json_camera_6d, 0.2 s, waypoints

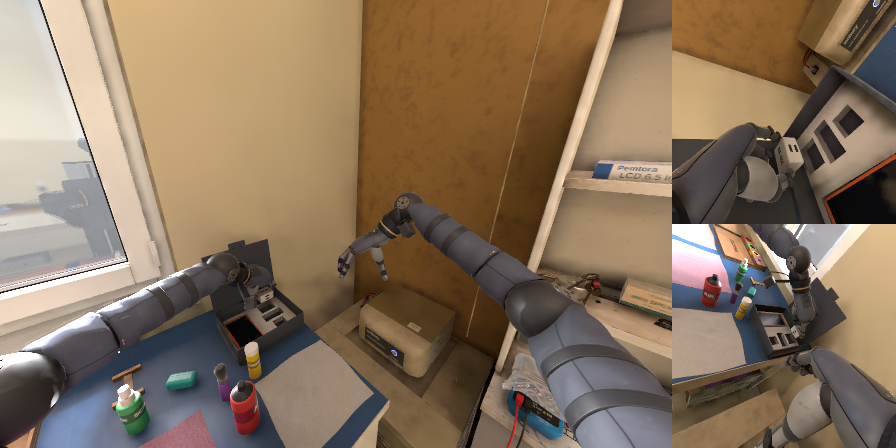R 76 142 620, 0 95 33, -99 -4 11, 96, tips 15 -12 123, 21 106 124, 4 106 125, -13 107 122, -28 104 102. L -252 225 710, -34 72 61, -67 27 -69, 12, tips 17 -44 122, 21 -101 124, 6 -41 64, -9 -36 60, -17 -27 81. Base. Camera 1307, 0 -95 -33
{"right": {"position": [0.076, 0.142, 0.620], "rotation": [-0.114, 0.324, -0.939, -0.994, -0.040, 0.106], "gripper": 0.096, "thumb": [0.015, -0.012, 0.123], "index": [0.021, 0.106, 0.124], "middle": [0.004, 0.106, 0.125], "ring": [-0.013, 0.107, 0.122], "little": [-0.028, 0.104, 0.102]}, "left": {"position": [-0.252, 0.225, 0.710], "rotation": [0.659, 0.643, -0.390, -0.671, 0.269, -0.691], "gripper": 0.012, "thumb": [0.017, -0.044, 0.122], "index": [0.021, -0.101, 0.124], "middle": [0.006, -0.041, 0.064], "ring": [-0.009, -0.036, 0.060], "little": [-0.017, -0.027, 0.081]}, "base": [0.000, 0.000, 0.000]}

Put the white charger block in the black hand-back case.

{"right": {"position": [0.075, 0.142, 0.620], "rotation": [-0.114, 0.323, -0.939, -0.994, -0.040, 0.106], "gripper": 0.096, "thumb": [0.015, -0.012, 0.123], "index": [0.021, 0.106, 0.124], "middle": [0.004, 0.106, 0.125], "ring": [-0.013, 0.107, 0.122], "little": [-0.028, 0.104, 0.102]}, "left": {"position": [-0.252, 0.244, 0.718], "rotation": [0.649, 0.654, -0.389, -0.679, 0.268, -0.684], "gripper": 0.000, "thumb": [0.018, -0.051, 0.119], "index": [0.021, -0.095, 0.126], "middle": [0.006, -0.041, 0.064], "ring": [-0.009, -0.036, 0.060], "little": [-0.015, -0.027, 0.080]}, "base": [0.000, 0.000, 0.000]}
